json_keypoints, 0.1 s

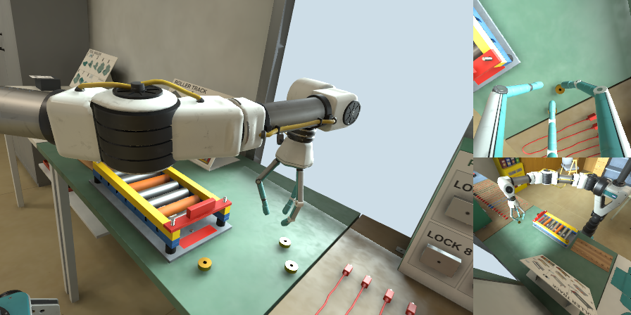R 673 -477 84, 0 1 -100, 63 -78 -1, 45, tips 0 -29 199, 25 15 199, -25 14 199. Base. Camera 195 -814 453, 62 68 -38, 77 -61 16
{"arm": {"points": [673.0, -477.9, 203.7, 652.2, -451.4, 84.0, 693.2, -502.3, 83.5], "thumb": [0.0, -29.0, 199.4], "index": [25.1, 14.6, 199.4], "middle": [-25.3, 14.5, 199.3]}, "base": [0.0, 0.0, 0.000]}

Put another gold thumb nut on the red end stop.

{"arm": {"points": [681.5, -504.9, 187.9, 656.4, -484.5, 67.8, 707.2, -525.2, 68.0], "thumb": [0.0, -29.1, 199.3], "index": [24.8, 14.4, 199.2], "middle": [-25.4, 14.5, 199.2]}}
